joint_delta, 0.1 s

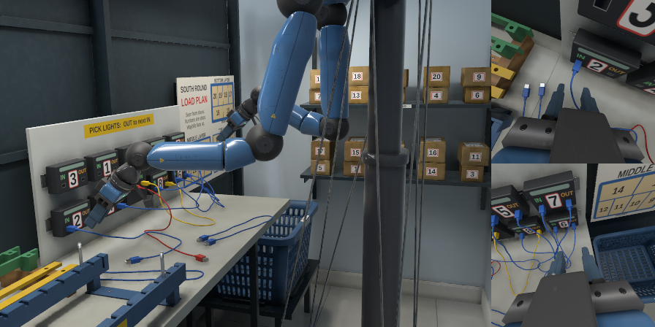R joints 18 -9 124 13 -72 -17, 504 -304 248, 71 0 -71, -1 -100 0, 34. L joints 19 9 83 6 -53 -10, 606 379 117, 62 12 -78, 20 -98 0, 34. Torso joints 826. Base. Camera -189 1410 495, 33 -93 -19, -94 -33 -3

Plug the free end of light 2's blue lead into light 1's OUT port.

R499500500499500501500 L469458529404516652500 B500500500
